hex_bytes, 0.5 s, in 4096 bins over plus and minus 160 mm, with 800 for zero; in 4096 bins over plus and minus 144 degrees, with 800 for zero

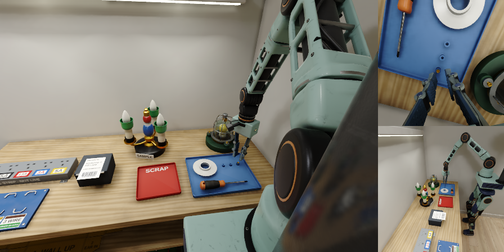R 238 518 629, 0 100 1, -68 0 74, 22. Base. Camera 580, 1 51 86, 100 -2 0

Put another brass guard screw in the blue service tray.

76F98F6D37FF801A3CD72800800800
